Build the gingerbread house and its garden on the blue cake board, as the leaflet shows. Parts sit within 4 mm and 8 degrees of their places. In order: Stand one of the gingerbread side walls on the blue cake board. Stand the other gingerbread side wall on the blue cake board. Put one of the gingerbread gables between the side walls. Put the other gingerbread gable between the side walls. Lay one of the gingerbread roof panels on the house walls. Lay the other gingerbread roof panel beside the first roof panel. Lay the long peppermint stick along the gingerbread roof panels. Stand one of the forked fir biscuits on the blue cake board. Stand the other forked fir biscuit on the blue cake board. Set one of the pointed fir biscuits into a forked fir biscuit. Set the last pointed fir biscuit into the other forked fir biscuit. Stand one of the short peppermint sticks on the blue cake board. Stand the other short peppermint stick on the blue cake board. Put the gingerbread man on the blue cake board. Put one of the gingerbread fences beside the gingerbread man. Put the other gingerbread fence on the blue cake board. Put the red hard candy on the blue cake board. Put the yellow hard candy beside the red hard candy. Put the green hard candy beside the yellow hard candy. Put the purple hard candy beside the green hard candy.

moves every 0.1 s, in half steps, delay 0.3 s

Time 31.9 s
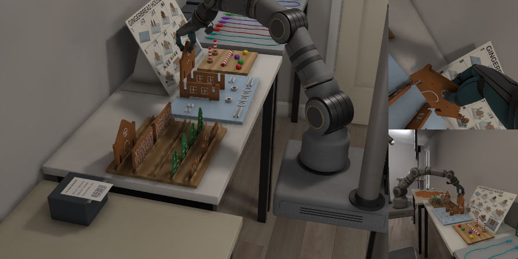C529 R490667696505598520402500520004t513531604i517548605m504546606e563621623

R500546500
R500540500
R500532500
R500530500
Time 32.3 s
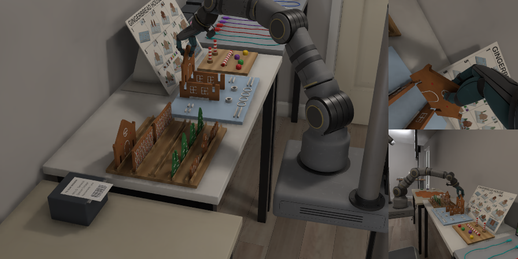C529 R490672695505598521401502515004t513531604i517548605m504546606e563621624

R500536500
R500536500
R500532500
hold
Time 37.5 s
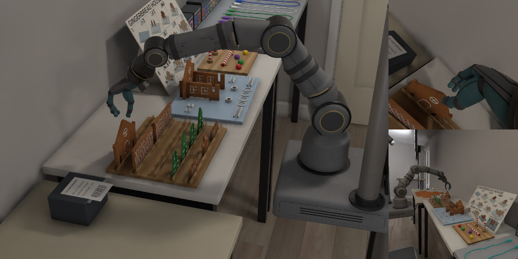C529 R448672592500600500403500526022t512522605i517556606m503556605e552614587

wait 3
R502500502
hold
hold
R500498502
hold
R500502502
R500510502
R500524502
R500538502
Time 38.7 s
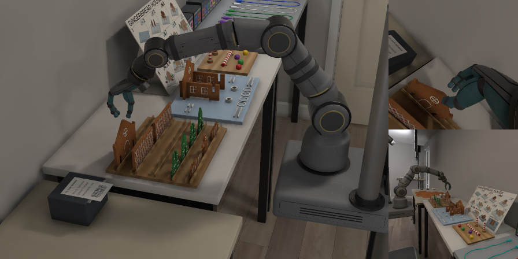C529 R448672592500600500403500525022t512522605i517556606m503556605e552614587

R500550502t501505499i500498500m500499500
R500552502t501509498i500495499m500498499
R500544502t500506500i500495500m500495500
R500532502i500495500m500495500
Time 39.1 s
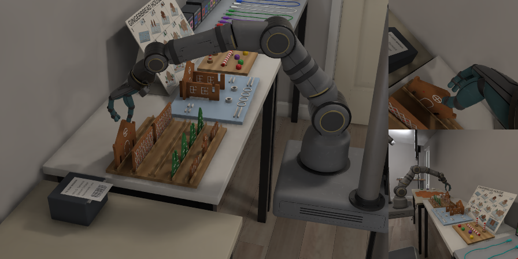C529 R447676592500600500403500525021t512522605i517556606m503556605e551615587

R502520502t500502500i500496500m500496500
Rt500504500i500495500m500495500
Rt500505500i500495500m500495500
R500500502t500499500i501500500m500495500
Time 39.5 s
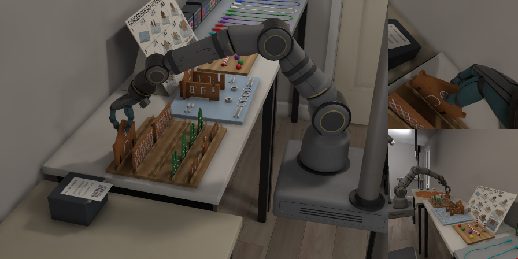C529 R447684592500600500403500525010t513529605i517551605m503552605e549616587

Rt500501499i500498499m500500499
Rt501506498i500496498m500499499
Rt501510497i499494498
R500498500t501509498
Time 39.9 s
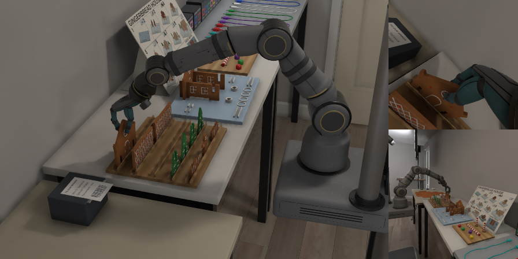C529 R448685592500600500403500525006t513529605i518548606m503547606e549616587

R500488500
R500476500t500507498m500498499
R502456502
R505438509
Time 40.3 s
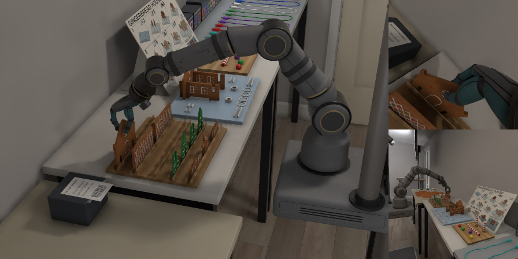C529 R447685592500600500403500525004t513531604i517548605m503548605e549616587

R518420527
R532412550
R552420576
R564436594500498498500
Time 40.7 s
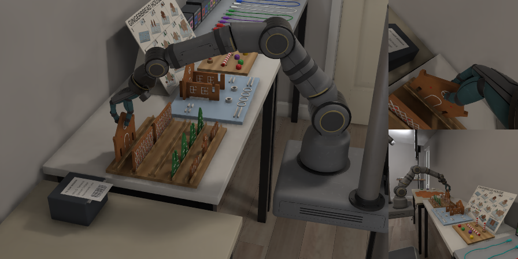C529 R448677593500600500403500525004t512531605i517548605m503548605e551615587

R572454605
R575468610
R577480612500498500500
R577486612
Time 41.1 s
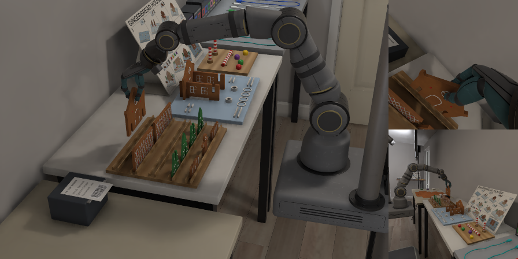C529 R457664606500600500403500525004t512531605i517548605m503548605e559610590

R576492614
R576496614
R576500614500498498500
R575500612
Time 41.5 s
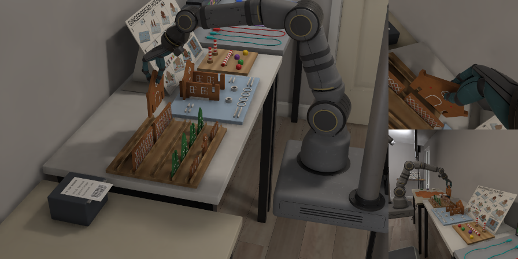C529 R470660625499600500403500524004t512531605i517547605m503548605e568606594

R575504612
R575504612500498500500
R575506612
R573506609
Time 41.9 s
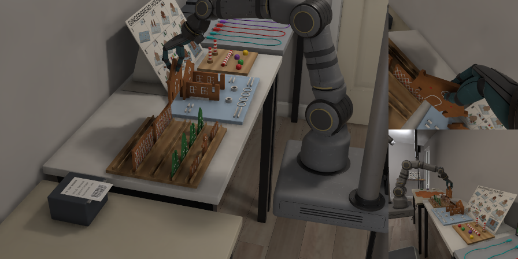C529 R484660645500600500403500523004t512531605i517547605m503548605e573605596

R565506598
R557506584
R549506573500498498500
R546506566
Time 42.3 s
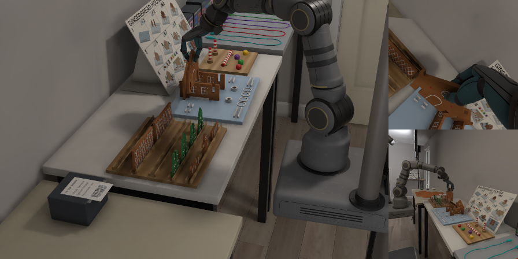C529 R497661664500600500402500522004t512531605i517547605m503548605e574606602

R544508564
R542508564
R542510564
R539514559
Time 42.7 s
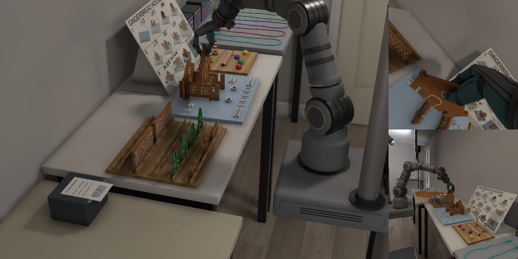C529 R506662677500600500402501521004t512531605i517547605m503548605e573608608

R529518543
R518520525
R507514509
hold
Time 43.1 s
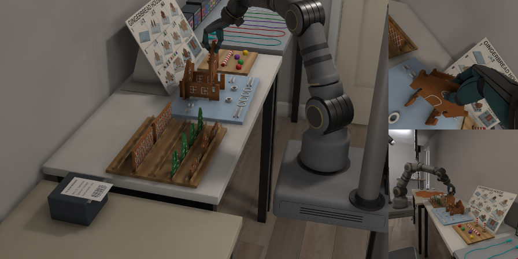C529 R513664688501600500402501521004t512531605i517547605m503548605e573611614

hold
R498498500500498500500
hold
hold
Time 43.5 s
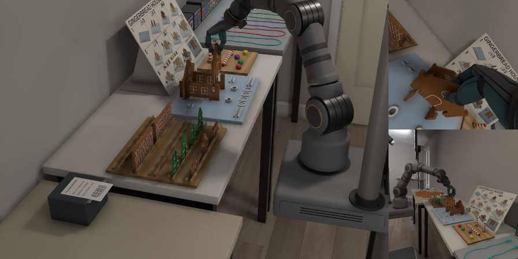C529 R515667690501600500402501521004t512531605i517547605m503548605e573612616

R500504500500504502500
R500512498500506502500
R500526498500508502500
R498540498
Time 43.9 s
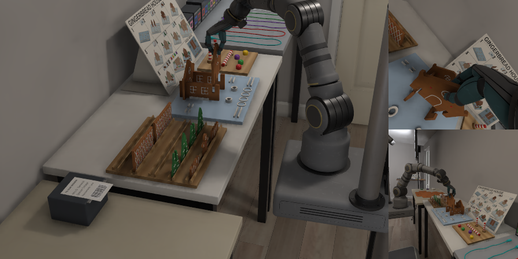C529 R515667690500600500402500520004t512531605i517547605m503548605e573613617

R498544498
R498542500
R500534500
R500530500
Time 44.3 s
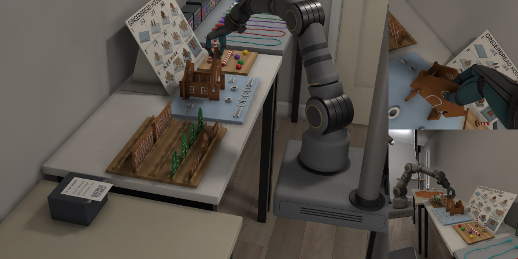C529 R515672690499600500403499524004t512531605i517547605m503548605e573612616

R500530500t502508498i500495499
R498534500
R498534500
R500530500
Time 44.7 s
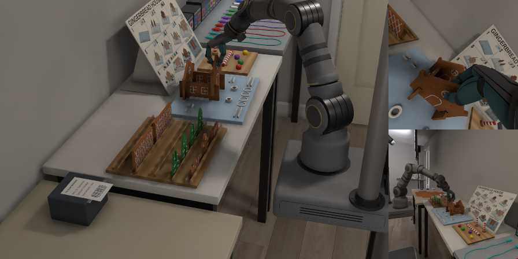C529 R515678690499600500403500524004t512531605i517547605m503548605e572613617

R500516500
hold
hold
hold
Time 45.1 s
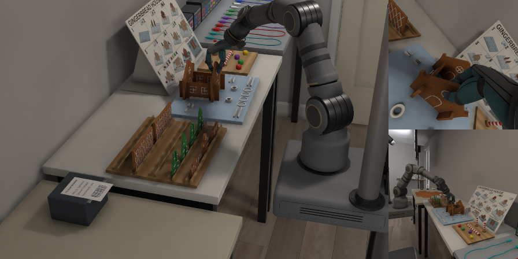C529 R515684690499600500403500524004t513531605i518548606m503548605e572614618

hold
R498502498
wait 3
Rt501505498i500496498
Rt500502500i500499500m500499500
Rt500499500i500501500m500501500
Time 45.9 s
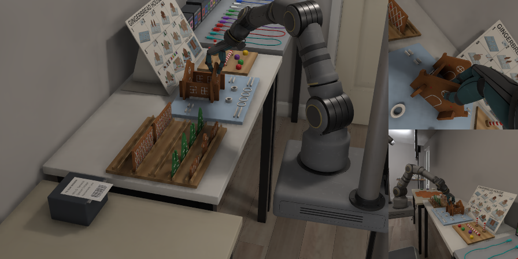C529 R515684689499600500403499524004t513531605i518548606m503548605e572614618

Rt500499500i500502500m500502500
Rt500498500i500502500m500503500
Rt500498500i500503500m500503500
Rt500495500i500505500m500504500
Rt500497500m500502500
Ri500502499
hold
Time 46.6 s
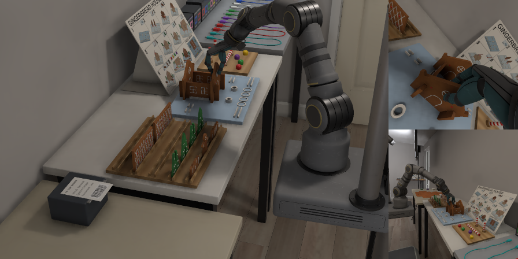C529 R514684689499600500403500524010t512529605i518550606m503551605e572614618

Rt500498500i500501500m500501500
R500490500t500497499i500503500m500503500
R500478500
R500456500
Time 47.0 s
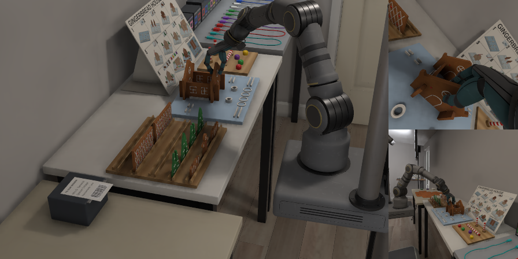C529 R514684689499600500403500524015t512526605i518554605m503553605e572614618

R496442497i499500500
R488438484i500499500
R475448465502500498500
R456468436507500497500
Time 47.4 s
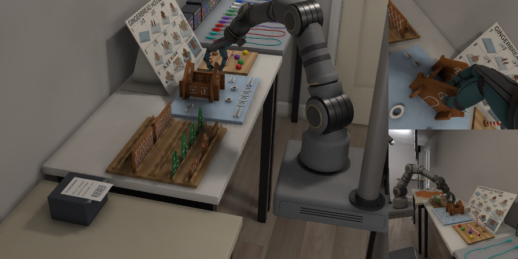C529 R515680689499600500403499524020t512523604i518556605m503556605e572613618

R440490411509500497500
R429504393511500498500
R425512388511500498500
R425514388511500496500
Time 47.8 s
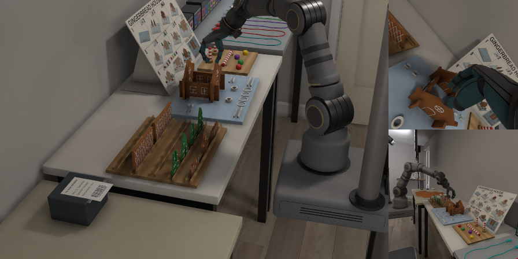C529 R510672682500600502403500524020t512523604i518555605m503556605e573610612

R425516388509500495500
R425518388509500497500
R427518391511502498500
R430518395511502498500
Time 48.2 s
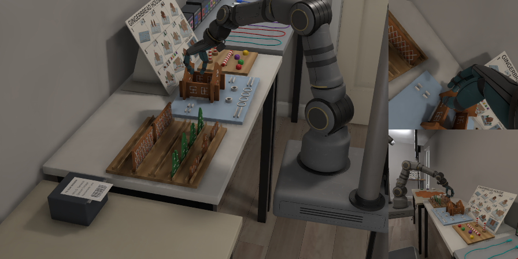C529 R497674663502600508403500525020t512523604i518555605m503556605e574606602

R435518402509500497500
R441520413507500497500
R448520422506500499500
R453522429506500499500
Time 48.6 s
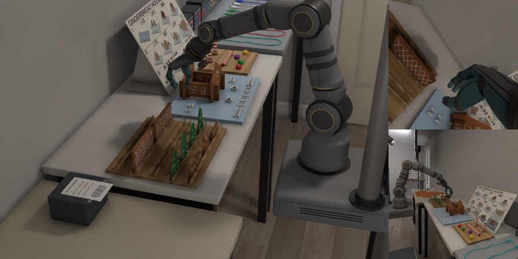C529 R484677644504599515403500525020t512523604i518555605m503556605e573605596

R458524438506500499500
R469526456
R484524477
R495516493
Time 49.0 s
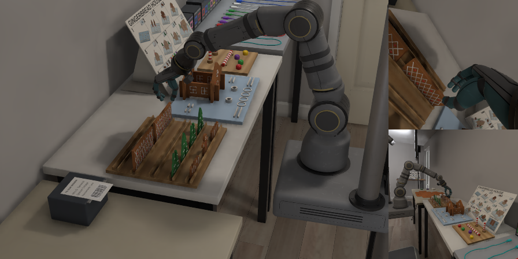C529 R475681631505598519403501525020t512523604i518555605m503556605e568606593

hold
hold
hold
hold
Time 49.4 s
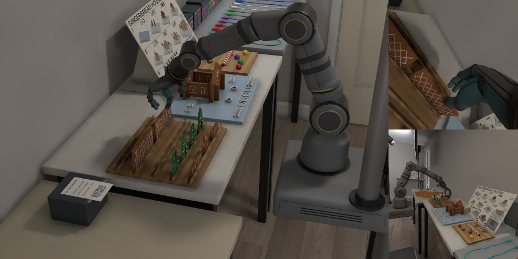C529 R472684626506598520403501525020t512523604i518555605m503556605e565607591

R500500500
R500504502
R500514502500502500500
R499526504
R500540502t501504500i500498500m500498500
R502542502t500501500
R500536502t500503500i500496500m500495500
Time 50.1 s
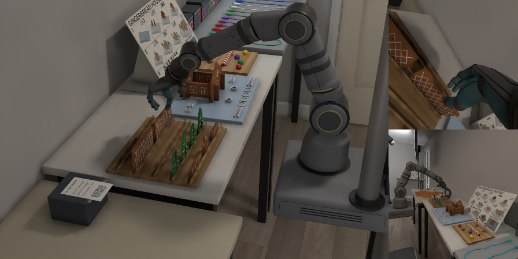C529 R472685626506598520403501525020t512523604i518555605m503556605e564608591

R500522502t500503500i500496500m500495500
Ri500495500m500495500
R500504500t500503500i500495500m500495500
Rt500503500i500495500m500495500
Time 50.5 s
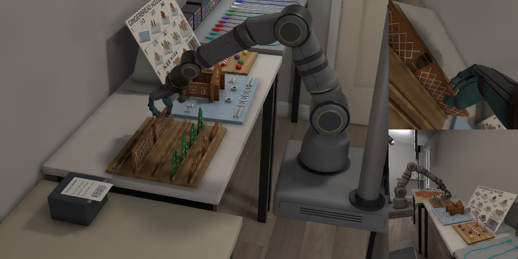C529 R472692626506598520403501526016t513525604i518553605m503554605e561609591

Ri500495500m500495500
Rt500503501i500495500m500495500
R502494502t500501499i500498499m501499499
R502484502t501506498i499497498m501499499
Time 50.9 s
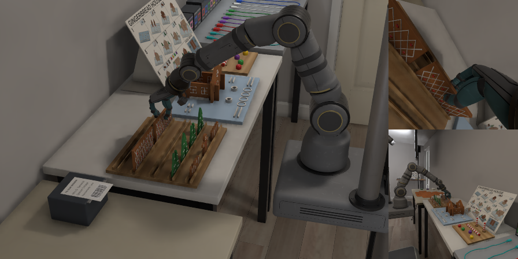C529 R472693626506598520403501526006t513529604i518547605m503547605e561609591

R501468504500498498500t501509497i499496498
R503450507501494496500
R505442517503486492500m500497499
R511446530506476487500i500494498
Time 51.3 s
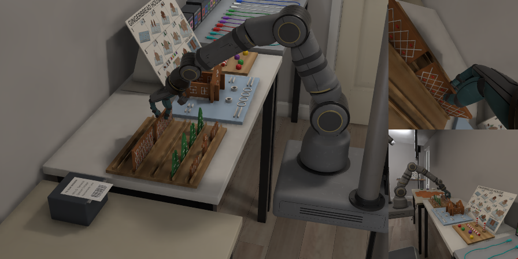C529 R472693626506598520403501526004t513528604i518545605m504545605e561609591

R515454541509468481500m500496498
R519462546511462480500
R520468548512460478500
R520472548514460478500
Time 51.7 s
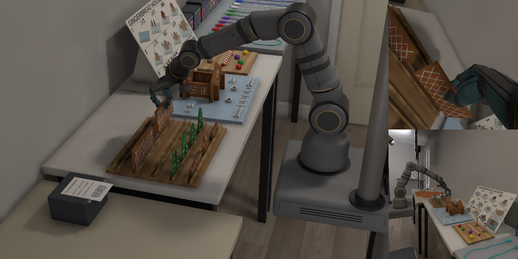C529 R473684629508597522402504519003t513530604i518546606m504546606e564608593

R520476548512460478500
R521478546512460478500
R520478548512460478500
R521480546514460478500
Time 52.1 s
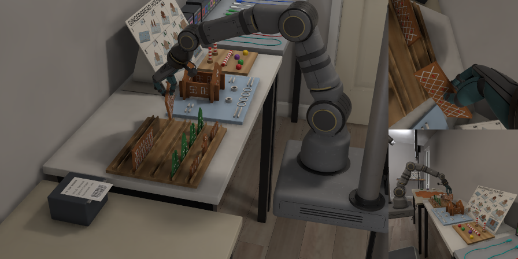C529 R477678637515594532401516497003t513530604i518545605m504545605e565608597

R520480548514460478500
R522482548514460478500
R522482548512460478500
R522482548512460478500
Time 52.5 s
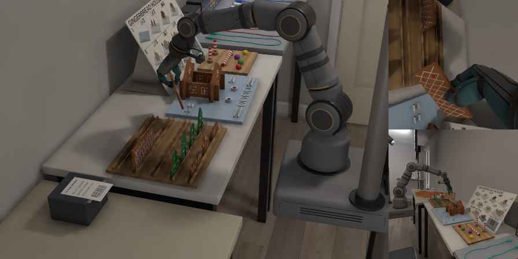C529 R481673646518589543408530475003t513530604i518545605m504545605e564609600

R526482553512460478500
R527480557514462478500
R528478561514462478500
R530474566514462478500
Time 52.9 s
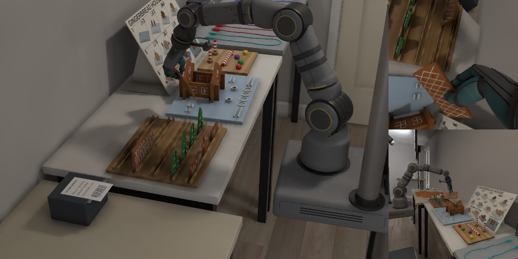C529 R485670654517583554422544457003t513530604i518545605m504545605e563611604

R534472577512460478500
R542468588512460478500
R546466601514460478500
R551468608514462478500
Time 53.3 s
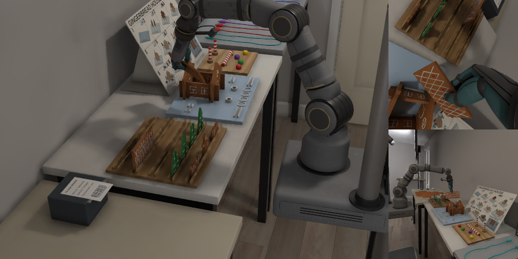C529 R489666665514576564440558444003t513530604i518545605m504545605e561613608

R549480606511464480500
R545496595511468482500
R536518575509474485500
R527538557508478487500
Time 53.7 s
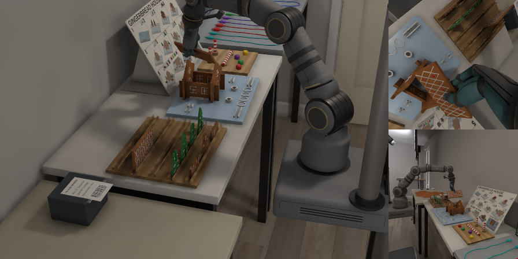C529 R497660682507569572463569437003t513530604i518545605m504545605e559618615

R518556537506484491500
R513566522505488495500
R507564507
R502550498502498498500
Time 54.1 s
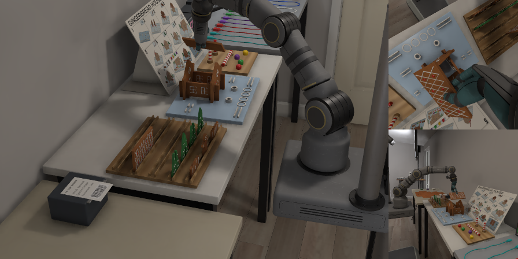C529 R504662697501565576482575436003t513530604i518545605m504545605e558623622

R499532496
Rm500498499
hold
hold
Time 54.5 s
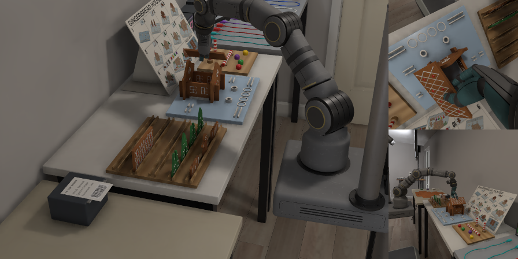C529 R506673699498564577487576437003t513530604i518545605m504545605e560623623

R499504496
R497510493
R496516489500500498500
R494518487
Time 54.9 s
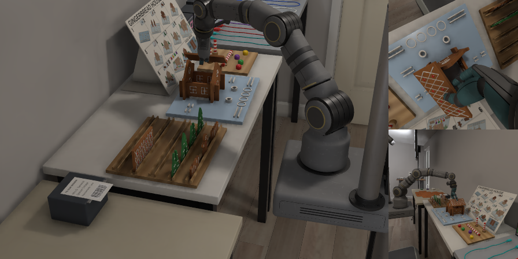C529 R505675699499563577487577437003t513530604i518545605m504545605e560623623

R496516489
R497512493500500498500
R500506498
hold
